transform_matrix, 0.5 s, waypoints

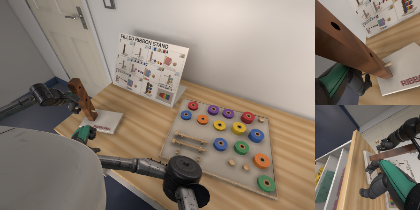R 437 189 49, 36 -23 -90, 69 71 10, 57, tips 15 11 124, 23 82 126, 6 83 125, -10 40 66, -21 39 60. L 584 329 65, 0 3 -100, -99 -10 -1, 0, tips 17 -36 106, 20 -55 108, 6 -45 63, -10 -43 56, -21 -39 53. Base. Camera 178 -152 601, 67 17 -72, 20 -98 -4
right matrix: -0.621 0.694 0.364 0.437 0.662 0.713 -0.230 0.189 -0.420 0.098 -0.902 0.049; gripper: 0.057; thumb: 0.015 0.011 0.124; index: 0.023 0.082 0.126; middle: 0.006 0.083 0.125; ring: -0.010 0.040 0.066; little: -0.021 0.039 0.060
left matrix: 0.102 -0.995 0.004 0.584 -0.994 -0.102 0.035 0.329 -0.034 -0.007 -0.999 0.065; gripper: 0.000; thumb: 0.017 -0.036 0.106; index: 0.020 -0.055 0.108; middle: 0.006 -0.045 0.063; ring: -0.010 -0.043 0.056; little: -0.021 -0.039 0.053
base: 0.000 0.000 0.000

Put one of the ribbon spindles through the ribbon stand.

right matrix: -0.580 0.739 0.342 0.446 0.712 0.664 -0.229 0.152 -0.397 0.111 -0.911 0.053
left matrix: 0.102 -0.995 0.003 0.584 -0.994 -0.102 0.034 0.328 -0.033 -0.006 -0.999 0.065; thumb: 0.017 -0.036 0.105; index: 0.020 -0.054 0.107; ring: -0.010 -0.044 0.056; little: -0.021 -0.038 0.054
